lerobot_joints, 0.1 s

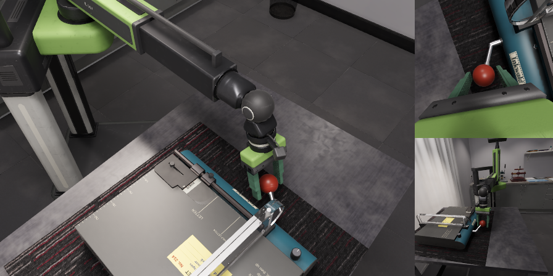R joints 48 256 -2 -74 6, 609 -636 53, 16 -22 -96, -81 -59 0, 68. Torso joints 699. Camera 439 -1163 909, 2 63 -77, 100 -4 -1
{"j1.pos": 48.2, "j2.pos": 255.8, "j3.pos": -1.6, "j4.pos": -73.9, "j5.pos": 6.1, "grip.pos": 61, "t1.pos": 699.1}

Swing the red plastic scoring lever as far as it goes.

{"j1.pos": 48.2, "j2.pos": 256.8, "j3.pos": -1.6, "j4.pos": -74.0, "j5.pos": 6.1, "grip.pos": 61, "t1.pos": 699.4}
